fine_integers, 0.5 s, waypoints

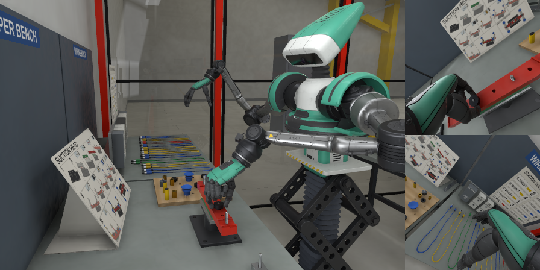R 376 -480 305, 1 0 -100, 100 0 0, 96, tips 15 -12 123, 21 106 124, 4 106 125, -13 107 122, -28 104 102. L 467 232 97, 1 0 -100, -100 -1 -1, 15, tips 16 -26 124, 16 -67 126, 7 -45 69, -10 -41 62, -22 -40 56. Base. Camera 687 1006 463, -21 -96 -20, -98 22 1
37642,-48044,30454,22118,22213,2,9600,1497,-1205,12306,2111,10567,12423,396,10634,12532,-1253,10670,12162,-2814,10436,10223,46685,23244,9711,-22260,22069,-203,1474,1562,-2599,12412,1604,-6661,12605,650,-4484,6901,-950,-4100,6227,-2179,-4012,5589,0,0,0

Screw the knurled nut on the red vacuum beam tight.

37647,-48031,30459,22117,22213,0,9600,1492,-1200,12307,2112,10562,12425,393,10631,12533,-1256,10665,12164,-2816,10434,10224,46683,23256,9685,-22251,22081,-206,1157,1515,-2806,12429,1530,-6471,12547,652,-4374,7451,-975,-3996,6626,-2090,-3906,5992,-5,-3,1
